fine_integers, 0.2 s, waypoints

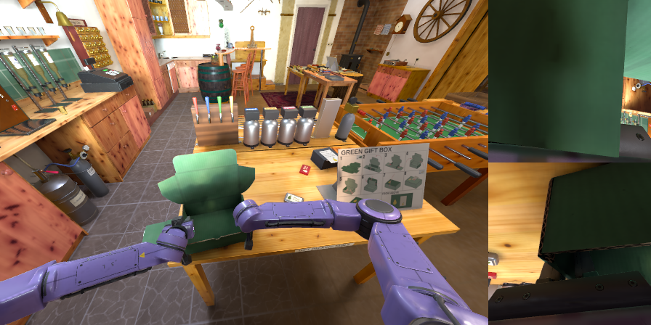R 508 -105 40, 52 -10 -85, 3 99 -10, 18. L 532 145 50, 78 1 -62, -3 100 -2, 17. Base. Camera 132 -17 639, 77 -15 -62, -19 -98 0
50826,-10451,3991,0,25950,-1395,1764,53226,14467,5010,-515,22453,-92,1666,0,0,0

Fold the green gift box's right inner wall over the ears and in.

51240,-11034,1994,260,26117,-1309,1328,53267,14362,4905,-371,22331,32,2148,2,0,-1
